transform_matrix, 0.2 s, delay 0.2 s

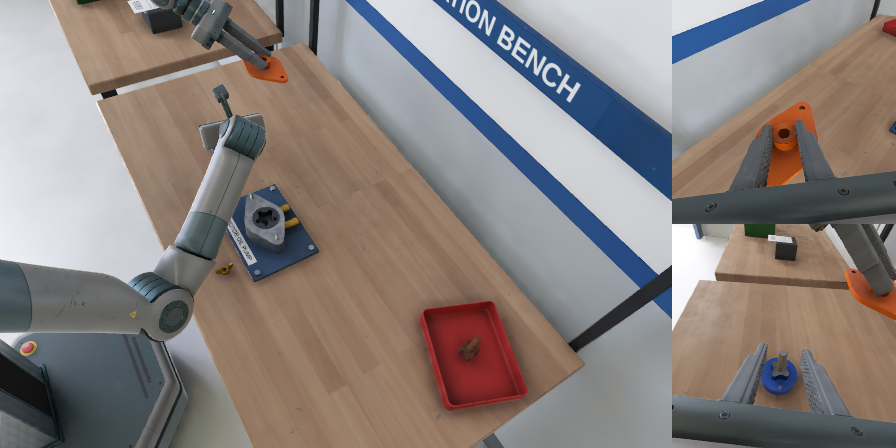R 629 130 117, 12 80 -58, 99 -15 0, 46. L 787 235 176, 64 -52 -57, -63 -78 0, 31. Camera 384 -684 910, 35 46 -82, 86 -51 8
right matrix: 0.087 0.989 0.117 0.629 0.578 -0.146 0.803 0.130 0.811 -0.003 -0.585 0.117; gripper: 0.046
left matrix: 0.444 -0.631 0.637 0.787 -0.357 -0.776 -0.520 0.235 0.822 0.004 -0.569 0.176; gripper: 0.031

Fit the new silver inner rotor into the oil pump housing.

right matrix: 0.087 0.989 0.117 0.631 0.579 -0.146 0.803 0.142 0.811 -0.002 -0.585 0.103
left matrix: 0.443 -0.631 0.637 0.786 -0.357 -0.776 -0.520 0.235 0.822 0.002 -0.569 0.177; gripper: 0.001
